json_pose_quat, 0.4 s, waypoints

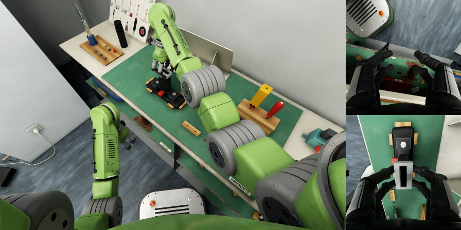R 665 -27 187, 0 1 -100, 68 -73 0, 31, tips 19 -23 146, 18 24 146, -18 24 145, -18 -23 145. L 402 197 11, 0 0 -100, 55 83 0, 46, tips 18 31 147, 18 -31 147, -18 -31 147, -18 31 146. Base. Camera 100 -6 746, 50 -5 -86, -10 -99 0
{"right": {"position": [0.665, -0.027, 0.187], "rotation": [0.003, -0.931, -0.366, -0.002], "gripper": 0.031, "thumb": [0.019, -0.023, 0.146], "index": [0.018, 0.024, 0.146], "middle": [-0.018, 0.024, 0.145], "ring": [-0.018, -0.023, 0.145]}, "left": {"position": [0.402, 0.197, 0.011], "rotation": [0.000, -0.289, -0.957, 0.000], "gripper": 0.046, "thumb": [0.018, 0.031, 0.147], "index": [0.018, -0.031, 0.147], "middle": [-0.018, -0.031, 0.147], "ring": [-0.018, 0.031, 0.146]}, "base": [0.000, 0.000, 0.000]}

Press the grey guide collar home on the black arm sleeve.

{"right": {"position": [0.664, -0.027, 0.187], "rotation": [0.003, -0.930, -0.366, -0.001], "gripper": 0.025, "thumb": [0.019, -0.024, 0.146], "ring": [-0.018, -0.023, 0.146]}, "left": {"rotation": [0.000, -0.288, -0.958, 0.000], "index": [0.018, -0.032, 0.147]}}
